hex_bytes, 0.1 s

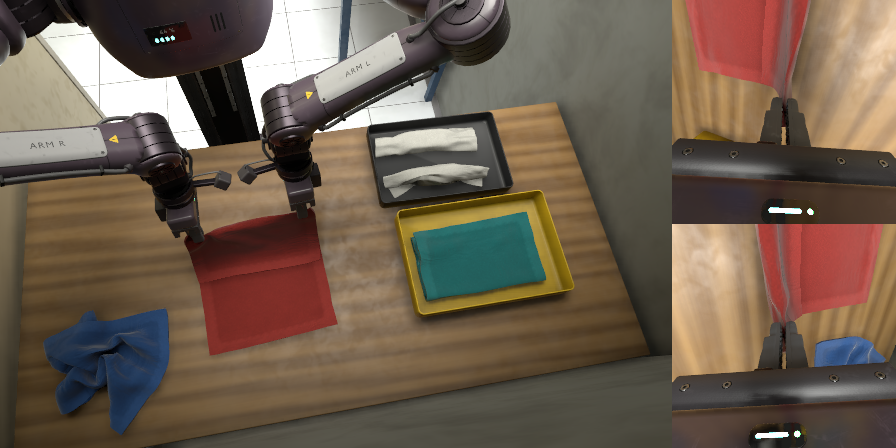R -247 880 282, 7 96 -28, 24 -29 -93, 4. L -41 880 336, 7 95 -29, -24 30 92, 4. Base. Camera 1012, 3 94 33, 100 -3 0

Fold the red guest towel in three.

7FF7688557A9812806FFF7F989585886280E801FFF800800800
